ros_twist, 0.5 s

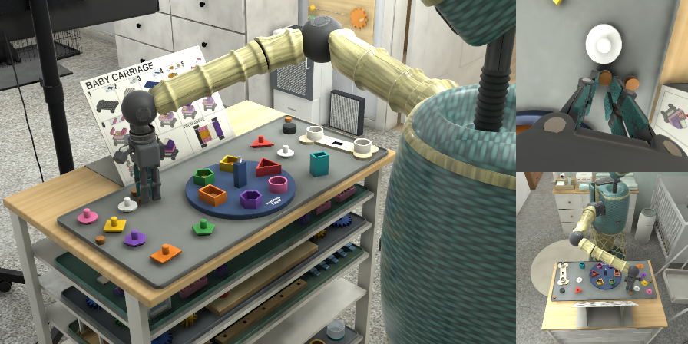R 853 -163 32, 0 0 -100, 79 -61 0, 21. Base. Camera -17 1060 871, 37 -80 -47, -91 -41 -2

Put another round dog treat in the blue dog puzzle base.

twist: {linear: {x: -0.011, y: -0.003, z: 0.055}, angular: {x: 0.00, y: 0.00, z: 0.00}}
gripper: {position: 0.018}
cmd_vel: {linear: {x: 0.000, y: 0.000}, angular: {z: 0.000}}
